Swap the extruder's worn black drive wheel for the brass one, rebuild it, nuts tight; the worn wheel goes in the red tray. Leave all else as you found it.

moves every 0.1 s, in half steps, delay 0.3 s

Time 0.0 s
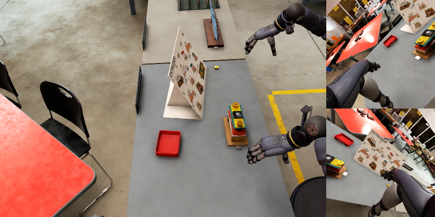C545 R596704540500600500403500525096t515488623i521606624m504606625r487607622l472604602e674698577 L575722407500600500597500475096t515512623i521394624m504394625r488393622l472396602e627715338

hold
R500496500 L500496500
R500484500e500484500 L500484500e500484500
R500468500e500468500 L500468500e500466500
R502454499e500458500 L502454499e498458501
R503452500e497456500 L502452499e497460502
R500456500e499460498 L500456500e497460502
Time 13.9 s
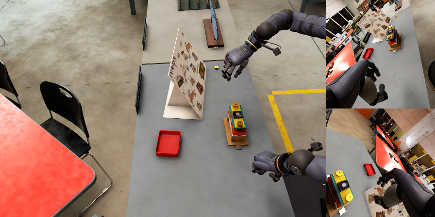C545 R560708504480598501414483452030t515524624i524569626m506570625r490540566l479539560e632688580 L573732399500600500557500418013t518473606i517433607m506456574r490460566l478461560e636654325

R518508498499510488500
R512504501499506492500
R506502501500504496500
R502502500
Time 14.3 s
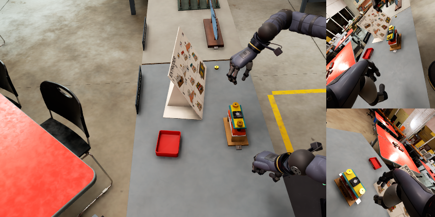C545 R567712503496600500407496463030t515524624i524569626m506570625r490540566l479539560e630687579 L573732399500600500557500418013t518473606i517433607m506456574r490460566l478461560e636654325

hold
hold
R500502500500502500500i500499500m500499500
R498516496500520500500
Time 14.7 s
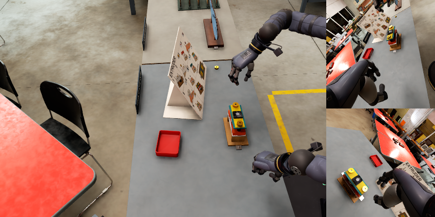C545 R568712503500600500406500467030t515524624i524569626m506570625r490540566l479539560e629687579 L573732399500600500557500418013t518473606i517433607m506456574r490460566l478461560e636654325

R495534491502542500500
R490556483502568500500
R486574479500590500500
R484582480500602500500e436550413
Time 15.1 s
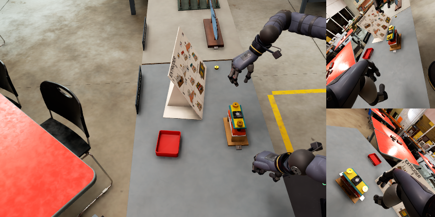C545 R568715502500600500403500477029t515524624i524569626m506569625r490540566l479539560e629687578 L573732399500600500557500418013t518473606i517433607m506456574r490460566l478461560e636654325

R486580479502602500500e435528409
R492564487502588500500e443494424
R498546496502568502500e458476450
R500530500502538502500e477482474
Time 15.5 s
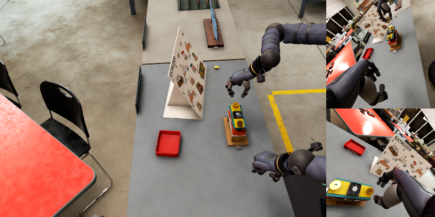C545 R565731498501600499410501543029t515524624i524568626m506569625r490540566l479539560e617696565 L573732399500600500557500418013t518473606i517433607m506456574r490460566l478461560e636654325

R500522502e493494491
R500514502e500498502
Re500496502
hold
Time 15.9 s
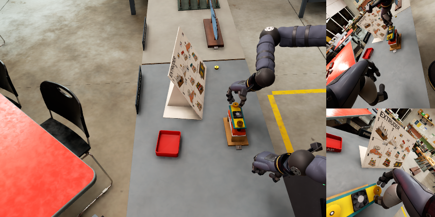C545 R564740497500600501435499576029t515524624i524568626m506569625r490540566l479539560e608694553 L573732399500600500557500418013t518473606i517433607m506456574r490460566l478461560e636654325

hold
R500500500498498500500t500504500i500495500m500496500
R500502500498496500500t500505500i500494500m500495500e498486504
R502502500500494500500t500505500i500494500m500495500e497478506
